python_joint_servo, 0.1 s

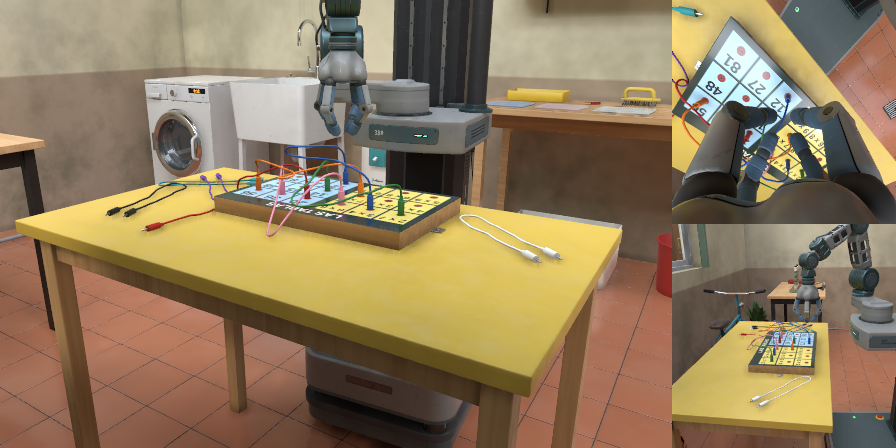R joints 80 -107 9 120 0 51 -56, 374 -16 164, 1 0 -100, 11 99 0, 32, tips 0 -26 157, 25 0 158, 0 25 157, -25 0 157. Torso joints 573. Base. Camera 1501 556 349, -84 -44 -31, -46 89 -1
arm.servo_j([1.396, -1.875, 0.162, 2.094, 0.005, 0.882, -0.983])
arm.gripper.move(0.032)
arm.move_thumb(0.000, -0.026, 0.157)
arm.move_index(0.025, 0.000, 0.158)
arm.move_middle(0.000, 0.025, 0.157)
arm.move_ring(-0.025, 0.000, 0.157)
torso.move(0.573)
base.move(0.000, 0.000, 0.000)

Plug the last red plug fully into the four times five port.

arm.servo_j([1.397, -1.878, 0.158, 2.097, 0.005, 0.883, -0.982])
arm.gripper.move(0.031)
arm.move_thumb(0.000, -0.025, 0.158)
arm.move_middle(0.000, 0.025, 0.156)
base.move(0.035, 0.000, 0.000)
